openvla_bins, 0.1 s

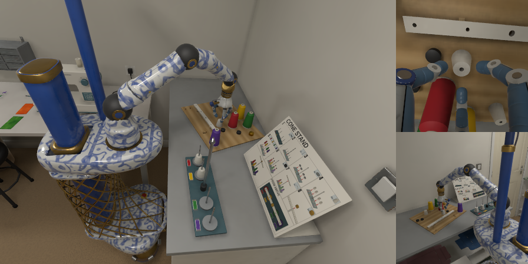R 140 -89 1165, -10 74 66, 0 -66 75, 46, tips 0 -31 146, 27 16 147, -27 15 146. Base. Camera 1603, 9 -75 -66

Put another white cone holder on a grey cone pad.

127 133 130 128 128 128 83 128 128 128 128 128 128 128 128 128 128 128 128
